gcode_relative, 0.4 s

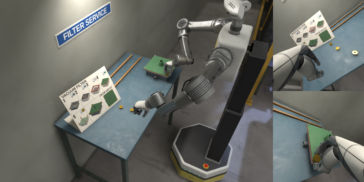R 456 -65 101, 0 0 -100, 80 -60 0, 29, tips 15 27 134, 27 72 136, 7 72 135, -11 46 61. L 422 504 173, 0 0 -100, -100 0 0, 9, tips 16 -33 134, 16 -69 135, 7 -47 80, -11 -44 71. Base. Camera 10 1354 1250, 34 -65 -68, -88 -47 0

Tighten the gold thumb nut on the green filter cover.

T1 G91 G1 X0.5 Y-0.1 Z13.3 A-0.1 B0.1 C10.8 S36.1
T1 M100 (thumb) -0.4 -2.1 0.0
T1 M100 (index) -1.1 4.0 -0.5
T1 M100 (middle) 0.0 4.4 0.0
T1 M100 (ring) 0.1 -1.6 7.4
T2 G91 G1 X0.0 Y0.0 Z0.0 A0.0 B0.0 C0.0 S9.2
